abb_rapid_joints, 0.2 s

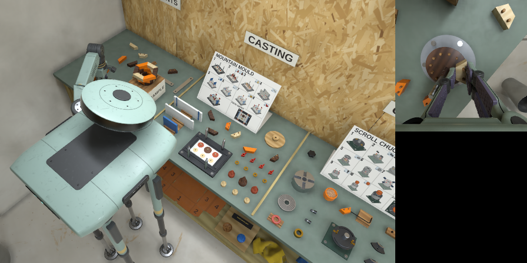R joints -108 103 83 75 79 100 92, 431 557 74, 0 0 -100, -87 -50 0, 21. Torso joints 606. Base. Camera -249 -577 1318, 49 33 -81, 61 -79 5
MoveAbsJ [-108.5,103.2,83.0,74.9,78.6,100.0,91.7], vmax, fine, tool0;
g_MoveTo 21.1;
Set_torso [605.9];
Set_base [0.0,0.0,0.0];

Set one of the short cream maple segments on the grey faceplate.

MoveAbsJ [-108.5,102.5,83.6,75.3,79.2,99.2,91.6], vmax, fine, tool0;
g_MoveTo 11.9;
Set_base [-0.1,-0.2,0.0];
